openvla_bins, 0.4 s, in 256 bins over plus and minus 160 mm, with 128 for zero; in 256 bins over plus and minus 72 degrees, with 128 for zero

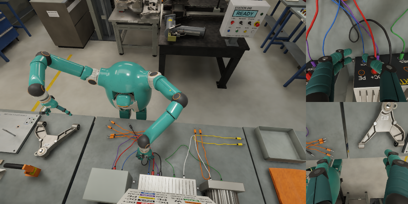R -621 74 977, 0 59 81, -100 -7 5, 126, tips 0 -75 146, 12 74 147, -12 74 147. L -51 367 971, -1 66 75, 97 19 -15, 24, tips 0 21 145, 12 -20 147, -12 -20 146. Base. Camera 1972, 0 -60 -80

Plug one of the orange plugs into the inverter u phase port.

128 128 128 128 128 128 255 128 128 128 128 128 128 128 128 128 53 88 176 127 153 163 50 128 128 128 128 128 128 128 128 128 128 128 128
